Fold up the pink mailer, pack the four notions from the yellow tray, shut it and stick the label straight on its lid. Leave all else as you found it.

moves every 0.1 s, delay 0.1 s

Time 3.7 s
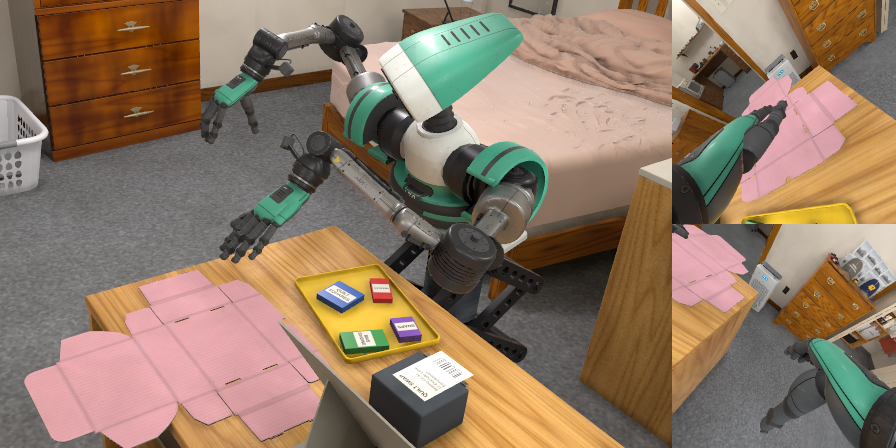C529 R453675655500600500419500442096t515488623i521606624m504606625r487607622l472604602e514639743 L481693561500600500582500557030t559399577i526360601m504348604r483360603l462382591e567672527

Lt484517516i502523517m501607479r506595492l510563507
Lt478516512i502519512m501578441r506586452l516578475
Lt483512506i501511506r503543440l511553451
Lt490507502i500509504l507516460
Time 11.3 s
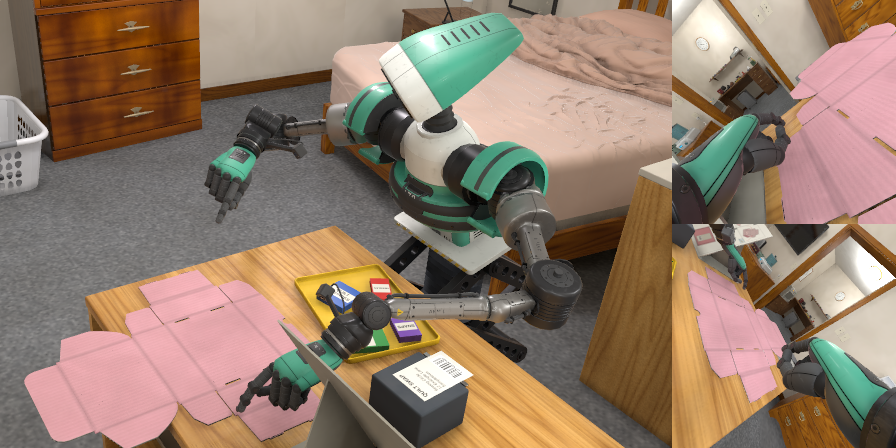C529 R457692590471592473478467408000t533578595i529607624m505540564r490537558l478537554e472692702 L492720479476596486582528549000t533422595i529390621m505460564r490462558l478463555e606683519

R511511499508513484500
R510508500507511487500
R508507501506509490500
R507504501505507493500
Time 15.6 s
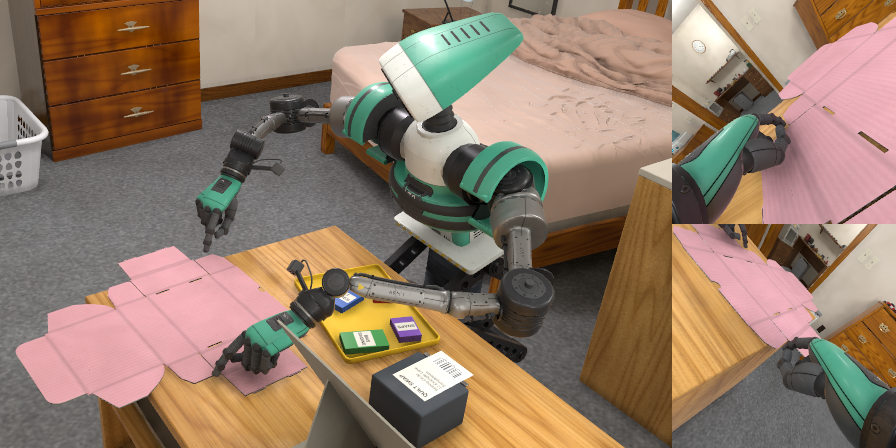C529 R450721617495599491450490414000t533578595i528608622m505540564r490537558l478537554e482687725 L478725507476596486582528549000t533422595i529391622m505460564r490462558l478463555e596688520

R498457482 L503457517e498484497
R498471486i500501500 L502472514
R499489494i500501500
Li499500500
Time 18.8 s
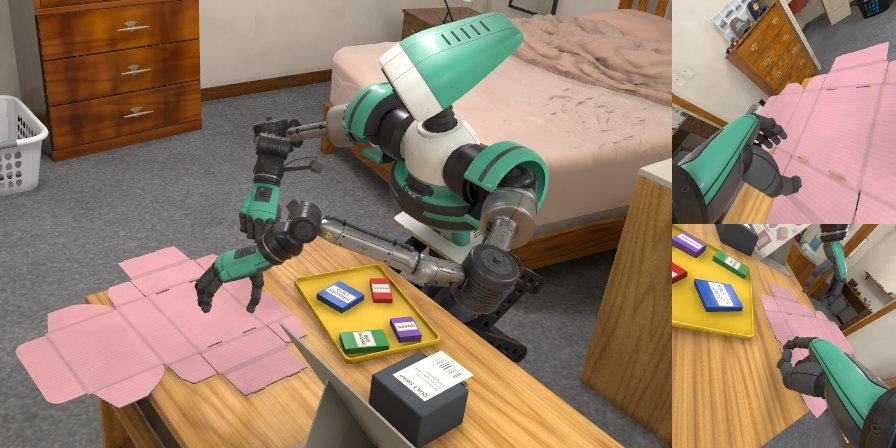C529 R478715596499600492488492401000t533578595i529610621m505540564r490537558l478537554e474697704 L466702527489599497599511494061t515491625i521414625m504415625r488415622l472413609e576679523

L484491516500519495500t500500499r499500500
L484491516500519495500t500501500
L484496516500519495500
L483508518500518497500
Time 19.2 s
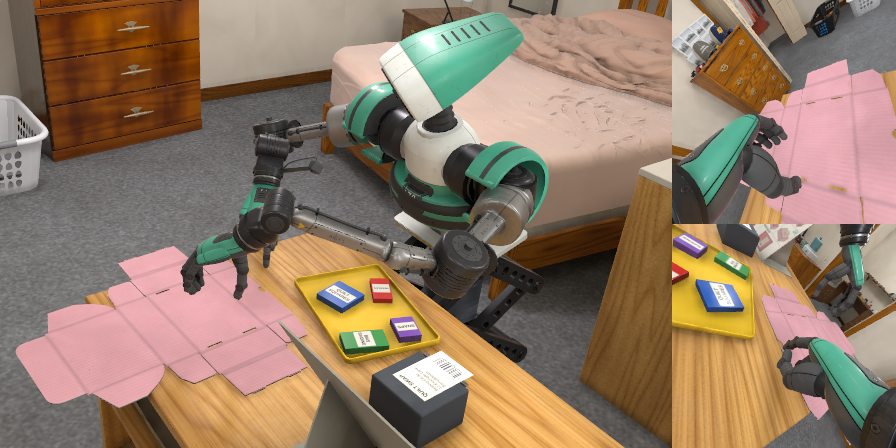C529 R478715596499600492488491401000t533578595i529610621m505540564r490537558l478537554e474697704 L459699534496600500595504468060t515491624i521415625m504416625r487415622l472413609e563675529

L482522520500518498500r501500500
L481536521500518499500t500499500
L482538519500516500500
L490525512500509500500
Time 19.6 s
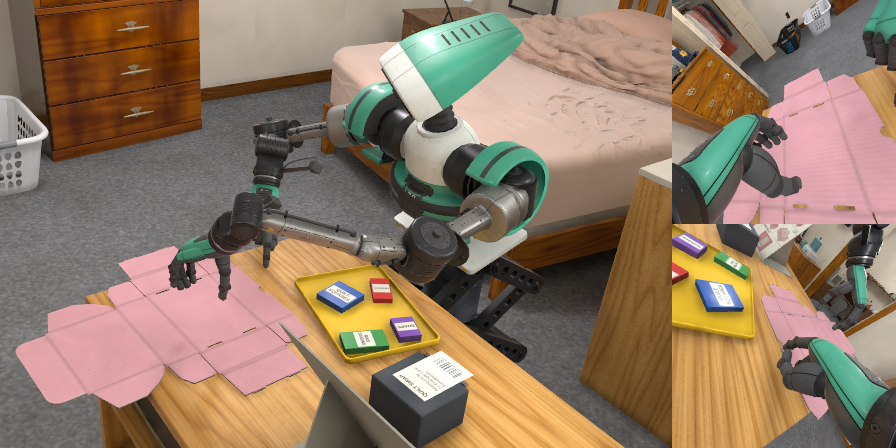C529 R478715596499600492488491401000t533578595i529610621m505540564r490537558l478537554e474697704 L452706542500600500583500444061t515491624i521416625m504416625r488415622l472413609e551675539

L497507504
hold
hold
R498508500500499500500 L500507500
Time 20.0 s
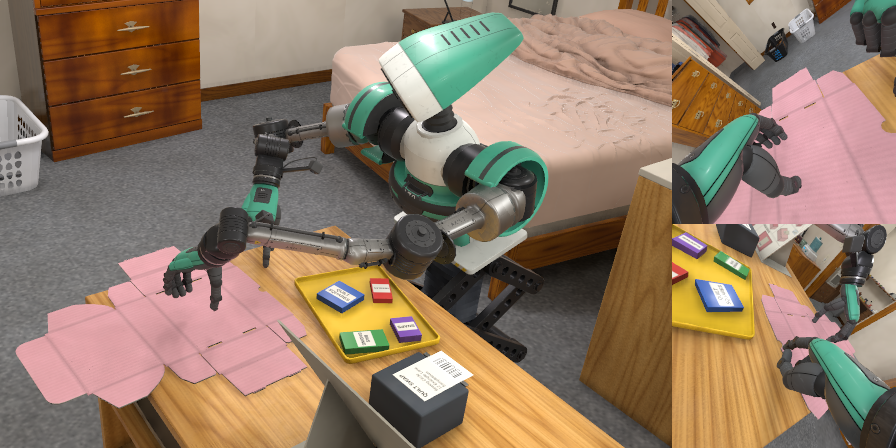C529 R478715596499600491488491401000t533578595i529610621m505540564r490537558l478537554e474697704 L450713545500600500578500438060t515491624i521416625m504416625r488415622l472413609e547677543

R496515500500498500500 L500514500e504504497
R497513500 L501518500500499500500
R499505499 L501516499
L501510500
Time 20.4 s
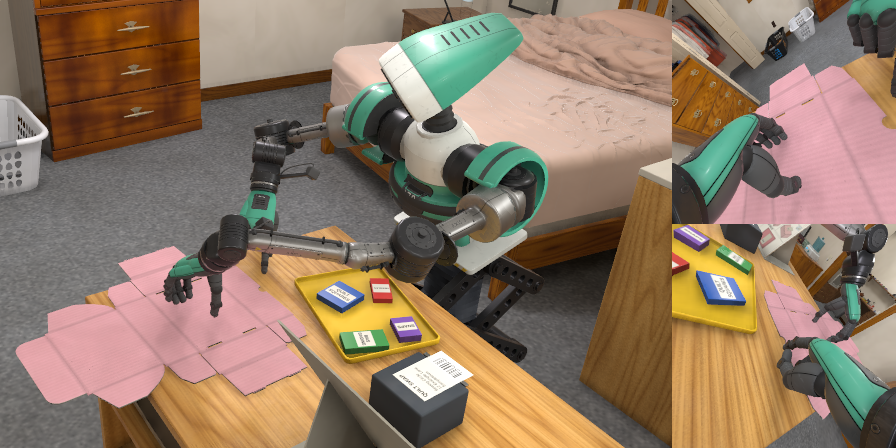C529 R477720596500600492490492401000t533578595i529610621m505540564r490537558l478537554e474698705 L450717545500600500579500438060t515491624i521416625m504416625r488415622l472413609e548679542

L501503500
hold
hold
L500502500
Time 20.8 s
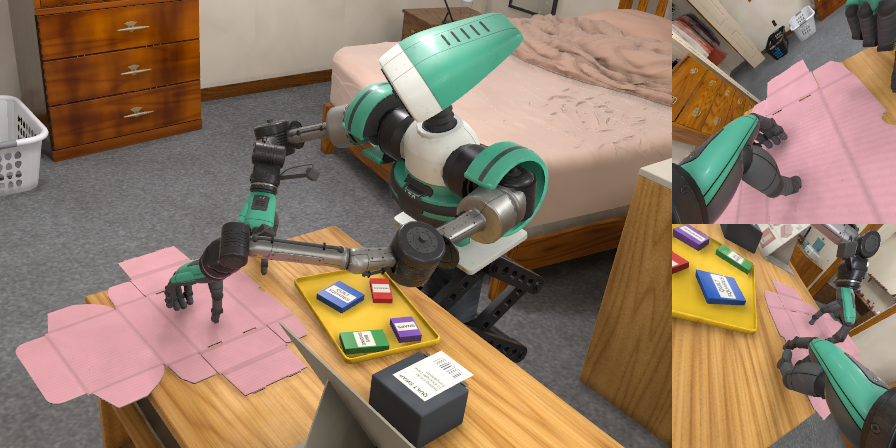C529 R477720595499600491490491401000t533578595i529610621m505540564r490537558l478537554e474698705 L450720545500600500579500439060t515491624i521416625m504416625r488415622l472413609e549680542

L500504500
L500506501
L500507501
L500507500
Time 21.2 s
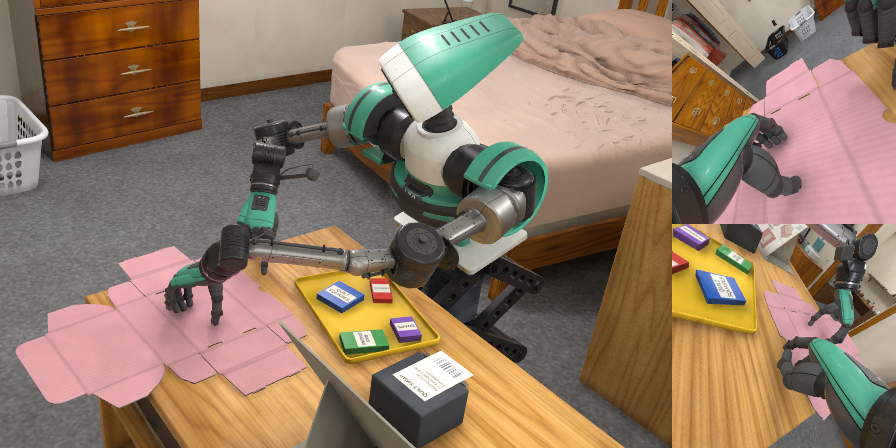C529 R477720595499600491490491401000t533578595i529610621m505540564r490537558l478537554e474698705 L450721545500600500579500439060t515491624i521416625m504416625r488415622l472413609e549681542

L501510500m500499500
L501512499
hold
L500512499t501499500
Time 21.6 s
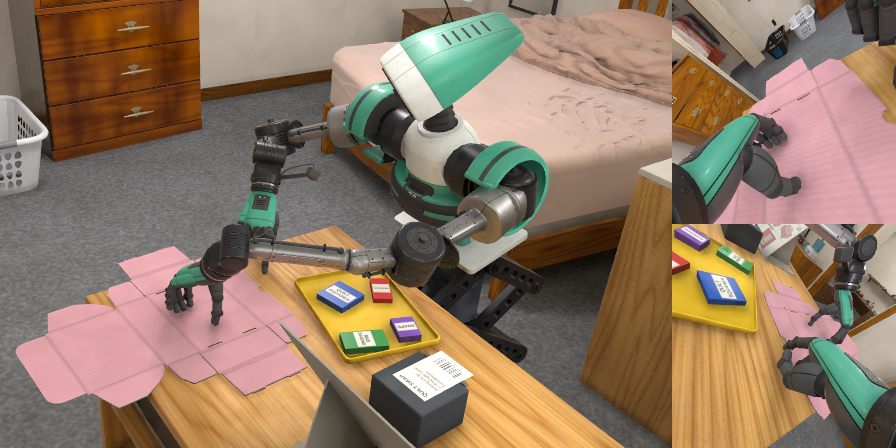C529 R478719596499600491490491401000t533578595i529610621m505540564r490537558l478537554e474698705 L450721545500600500579500439061t514491624i521415625m504416625r488415622l472413609e549681542

Lm500499501
Lt502499500
R499501499 Lt502498501
R499503499 L501514499m500498501
R499506500 L501516499
R498507500 L501519498
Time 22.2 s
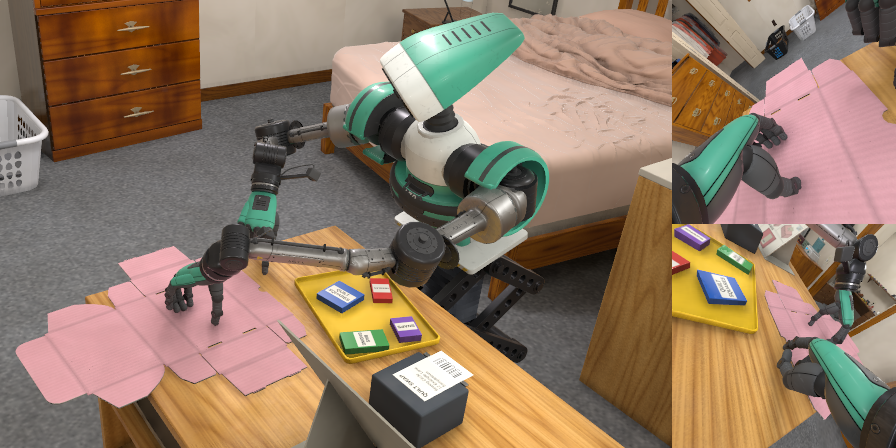C529 R478720596499600491490491401000t533578595i529610621m505540564r490537558l478537554e475698705 L450721545500600500579500439061t514492624i521416625m504417625r488415622l472413609e549681542

R498507499 L500520498m500497501
R498506498 L500521498t503497500
R498507498500500500500
R498507498 L501522498t503497501
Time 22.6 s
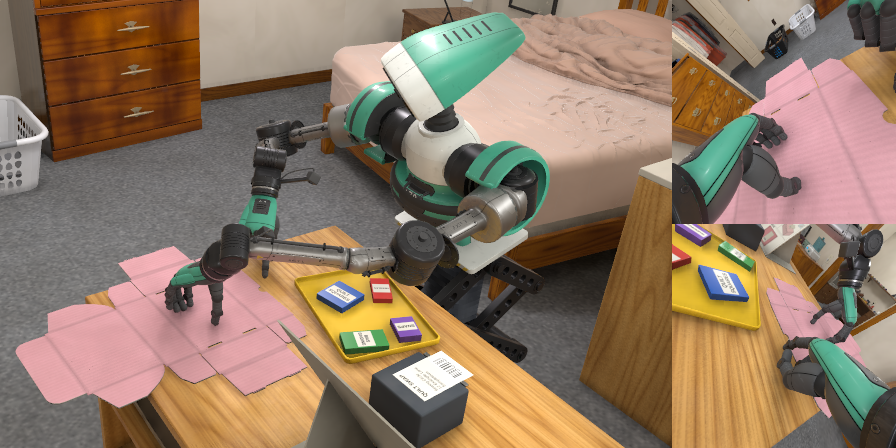C529 R478722596499600491490491401000t533578595i529610621m505540564r490537558l478537554e475699705 L450721545500600499579500439061t514492624i521416625m504417625r488415622l472413609e548681543

R498507499
R498507498 Lt504496501m500496502
R498502498
hold
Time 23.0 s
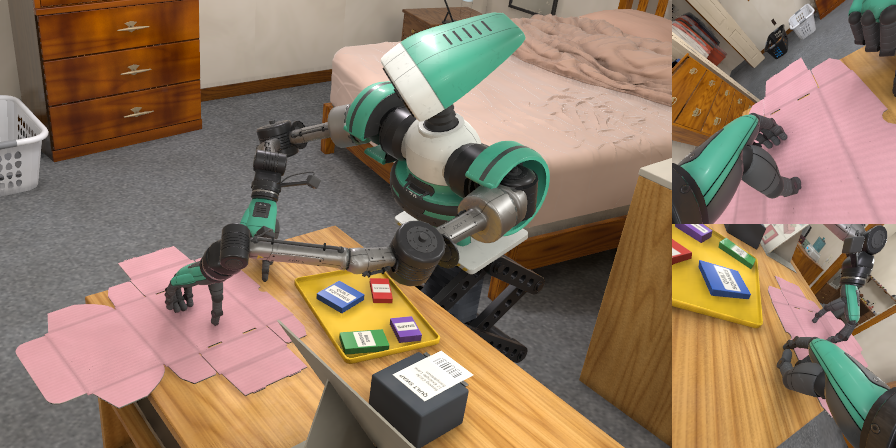C529 R478724596499600491490490401000t533578595i529611621m505540564r490537558l478537554e476700706 L450721545500600499579500439060t514492624i521416625m504417625r488415622l472413609e548681543

Li500500501
Lm501495502
Ri500498501 Lt505496501
hold
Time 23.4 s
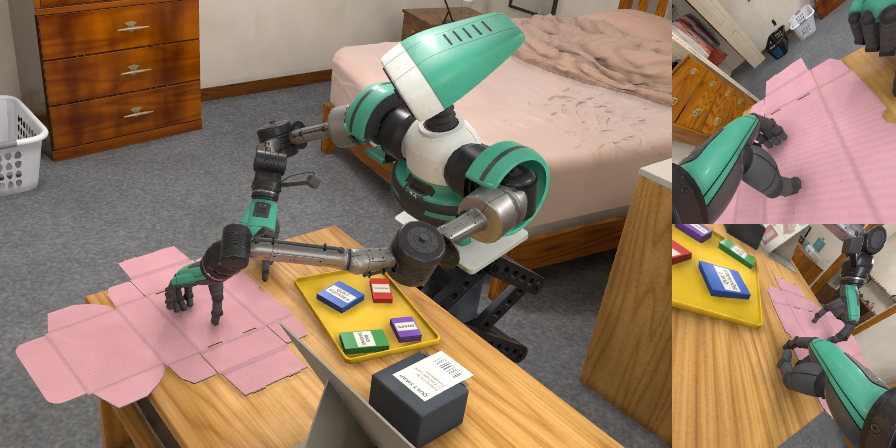C529 R478724596499600491490491401000t533578595i529611621m505540564r490537558l478537554e476700706 L450721545499600499579500439060t514491624i521416626m504416625r488415622l472413609e549681542

L500523499
R493503495 Lt505496500m500495501
R487504490 Lt502495500i500499499m500499500
R485505488i500499500 Lt501492500i500501500m500501500
R487504490 Lt501490500i500503500m500502500
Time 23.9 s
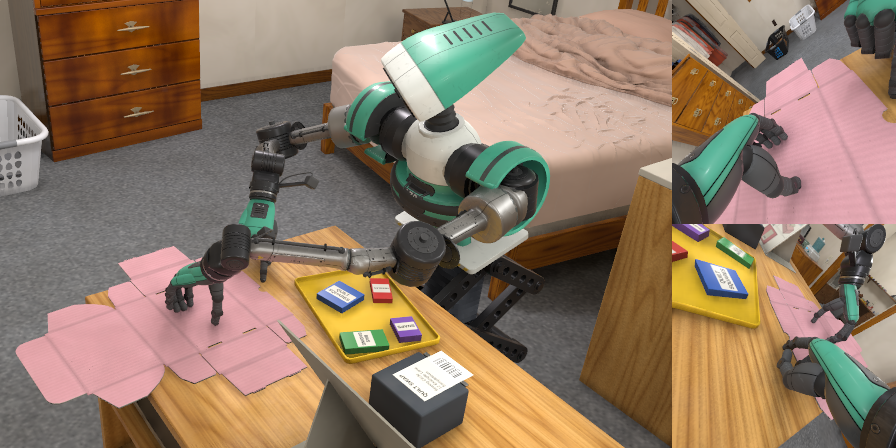C529 R476724594499600490490490401000t533578595i529610621m505540564r490537558l478537554e475700704 L450721545499600499579500439060t514491624i521416626m504416625r488415622l472413609e549681542

R492503494499500503500 Lt501492500i500502500m500501500
R494501497495500508500 Lt502493500i500501500
R495500498491501512500i498501500 L500523498t502495500
R494499498489501514500i497502500 Lt502496500i501500500
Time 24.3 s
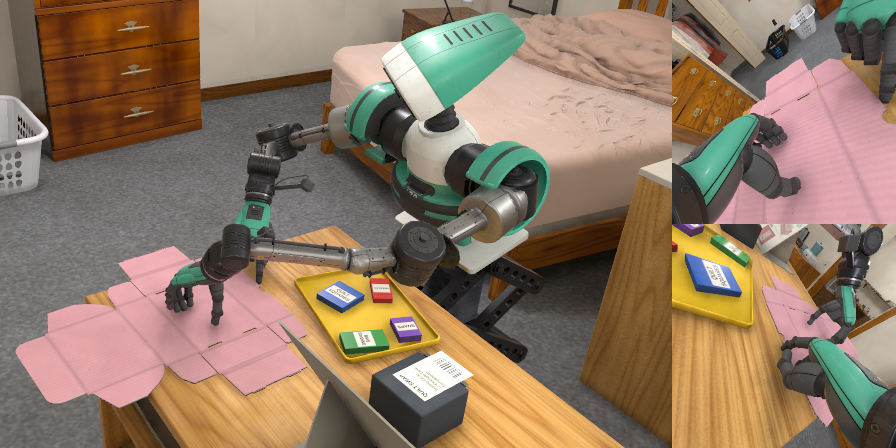C529 R474724592494599487492486401000t533578595i532607622m505540564r490537558l478537554e475701704 L450721545499600499579500439060t513492624i521416625m504417625r488415622l472413609e548681542

R494497497488501515500 Lm500499500
R494495497488501514500i496506499 L500524498t502497500
R499497501491502510500 Lt502497501
R506503508496502504500i495507498 Lm500499501
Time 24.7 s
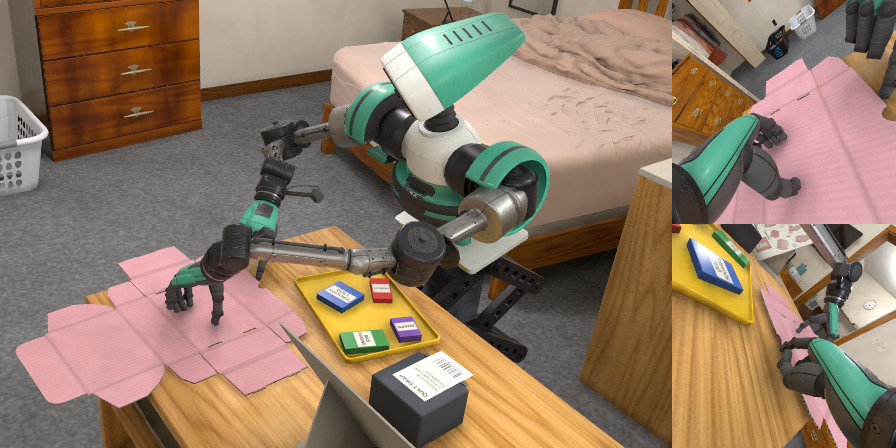C529 R473723592475593472496470405000t533578595i533603624m505540564r490537558l478537554e478701711 L450722545499600500579500439061t513492623i521416625m504417624r488415622l472413609e548681542

R510511508500501499500i498502499 Li500499501
R503516503502500498500i500500499 Lt501497501
R495514496
R490507492500500500500
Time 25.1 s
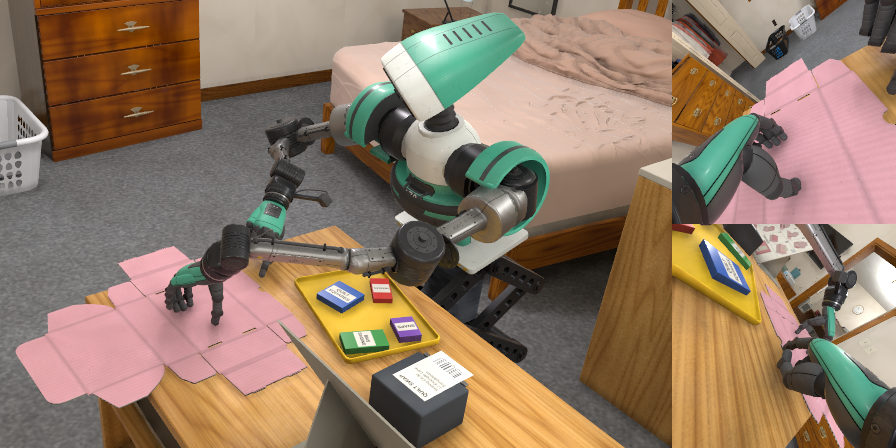C529 R476725594472591469496467406000t533578595i528610621m505540564r490537558l478537554e481702715 L450721545499600500579500439061t514492624i521416625m504417625r488415622l472413609e548681542

R488498490498500502500
R488492490497500504500
R488488490497500504500
R488486490
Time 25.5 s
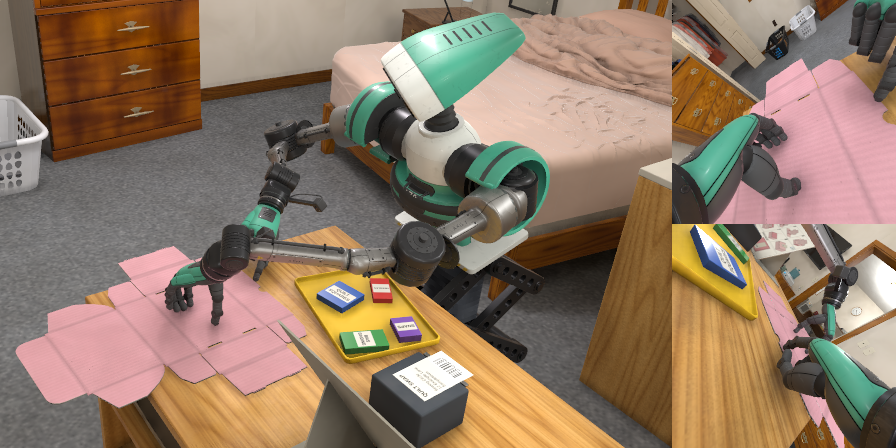C529 R472725591470590468497465406000t533578595i529610621m505540564r490537558l478537554e480703713 L450721545499600500579501439061t513492624i521417626m504417625r488415622l472413609e548681542

R485486488500500499500
R482487485502500497500
R481487483504500495500
R480487483506500494500
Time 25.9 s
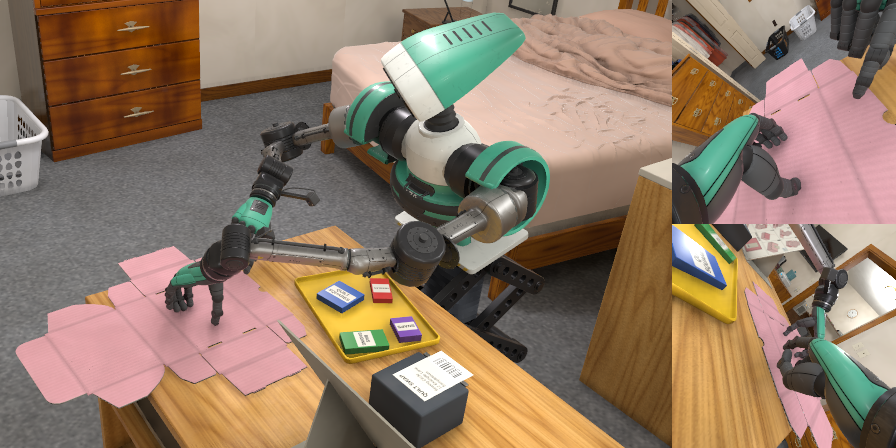C529 R467718587469589467497465407000t533578595i529610621m505540564r490537558l478537554e478702708 L450721545499600500579501439061t513492624i521417626m504417625r488415622l472413609e548681542

R478491482506500493500
R476498480506500492500e490493471
R476505480506501492500
R478509482507501492500
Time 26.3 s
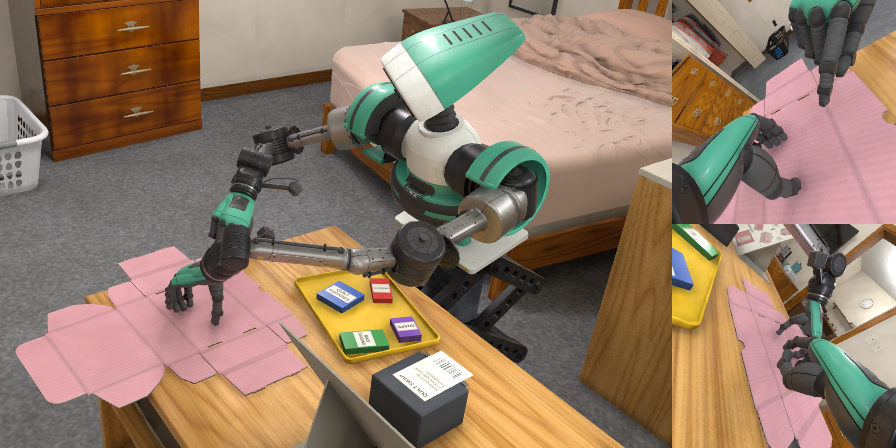C529 R459714581478594474494473404000t533578595i529610621m505540564r490537558l478537554e473700697 L450721545499600500579501439061t513492624i521416626m504417625r488415622l472413609e548681542

R483511485506500493500
R488512489504500495500
R492510493502500497500
hold
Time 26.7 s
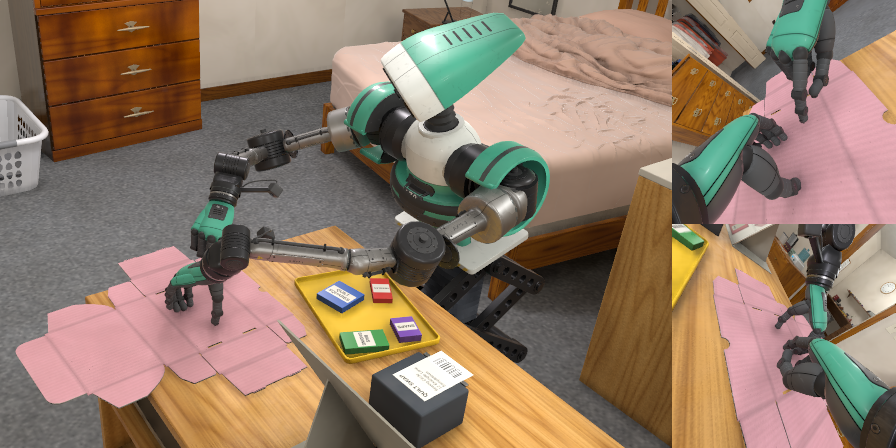C529 R453718576488598482492481402000t533578595i529610621m505540564r490537558l478537554e471699688 L450721545499600500579501439061t514492624i521416626m504417625r488415622l472413609e548681542

R498493503500500496500
R501477511498501491500
R495467516499503491500
R484466517502505495500
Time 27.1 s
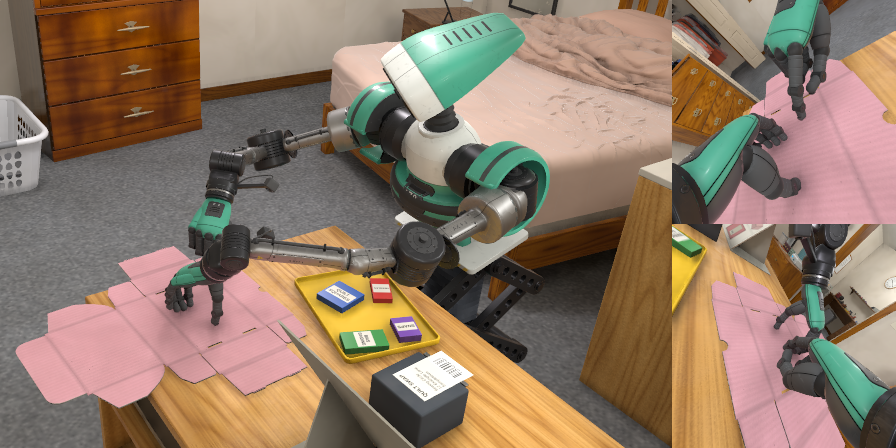C529 R454714578494598481490481402000t533578595i529610621m505540564r490537558l478537554e471698689 L450721545499600500579501439061t514492624i521417626m504417625r488415622l472413609e548681542

R469474516504506498500
R456486515503505498500
R449496514503505499500
R447501512503505499500
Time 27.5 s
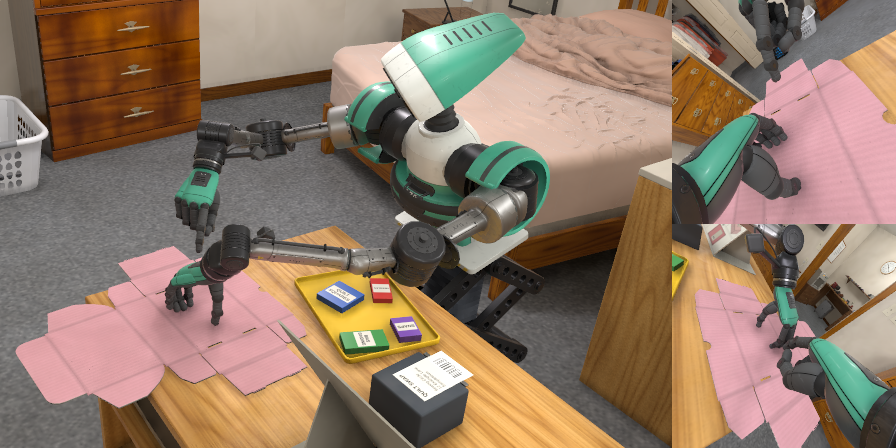C529 R444703585497599484482484403000t533578595i529610621m505540564r490537558l478537554e469693690 L450721545499600500579501439061t513492624i521416626m504417625r488415622l472413609e548681542

R448507506503504499500
R450517499503503499500
R451525493503503500500
R451528491504503500500
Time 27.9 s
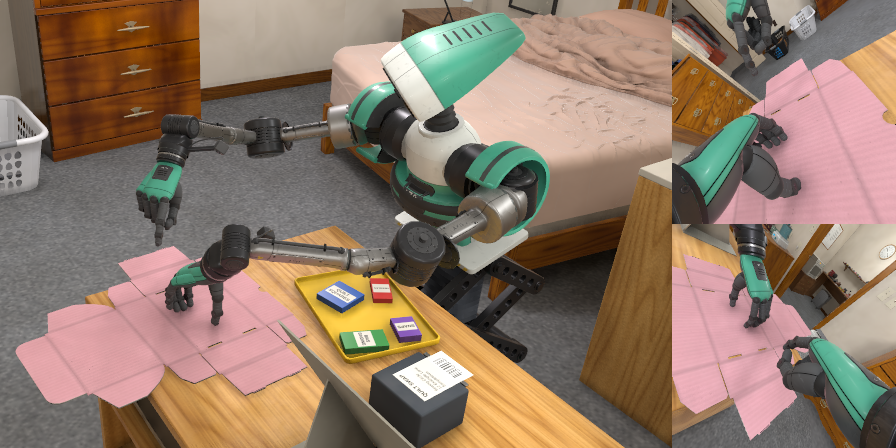C529 R424704590498599488477488403000t533578595i529610621m505540564r490537558l478537554e468690685 L450721545499600500579501439061t513492624i521417626m504417625r488415622l472413609e548681542

R458533492503503500500
R470541493e502501481
R482538494501501501500
R491521496
